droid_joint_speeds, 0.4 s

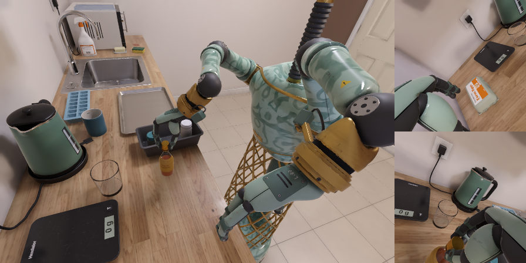R joints 122 -8 71 66 -92 -81 112, 483 49 193, 15 21 -97, 82 -58 0, 14, tips 13 24 105, 18 50 106, 3 50 105. L joints 149 -12 -66 90 -113 72 110, 406 334 278, 0 0 -100, -100 0 0, 81, tips 13 10 103, 18 -89 104, 3 -89 105. Torso joints 730. Camera 546 436 563, -29 -72 -64, -94 33 5

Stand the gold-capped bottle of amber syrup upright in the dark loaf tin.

[0.30, 0.58, -0.04, 0.80, 0.14, -0.41, 0.71, 1.00, 0.000, 0.000, 0.000, 0.000, 0.000, 0.000, 0.000, 0.000, 0.000, 0.00, 0.01, 0.00, -0.01, 0.00, 0.00, 0.00, 0.00, 0.000, 0.000, 0.000, 0.000, 0.000, 0.000, 0.000, 0.000, 0.000, -0.001]
